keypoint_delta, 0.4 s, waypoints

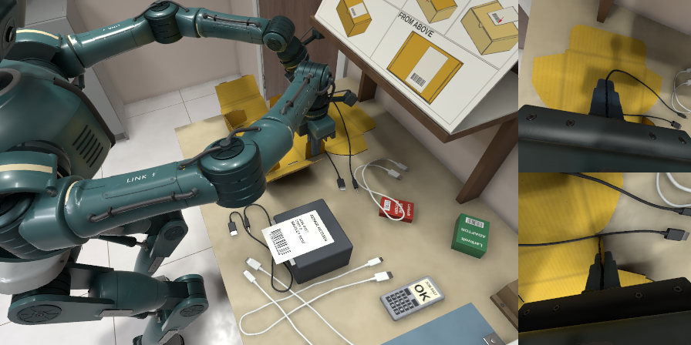R 92 595 586, 7 100 3, 41 0 -91, 2. L 123 547 740, 51 86 3, 32 -16 -93, 1. Base. Camera 624, -6 75 66, 100 8 0

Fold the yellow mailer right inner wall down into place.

R500500500501500496497500505 L494483501512490490515491481
